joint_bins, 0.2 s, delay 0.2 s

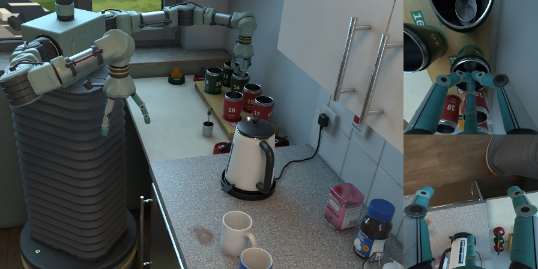R joints 107 55 -83 108 -125 135 95, 438 -299 1124, 0 0 -100, 0 100 0, 142, tips 0 -82 147, 71 41 147, -71 41 147. L joints 95 56 -94 57 -124 111 29, 551 530 993, 0 0 -100, 42 91 0, 0, tips 0 10 146, 5 -3 143, -8 -4 146. Torso joints 381. Base. Camera 1125 -1365 1827, -31 80 -51, 91 40 6

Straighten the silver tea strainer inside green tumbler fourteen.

128 128 128 128 128 128 128 255 128 128 128 128 128 128 128 128 128 130 128 127 128 127 130 127 53 128 129 128 133 125 129 126 127 128 128 128 128 128
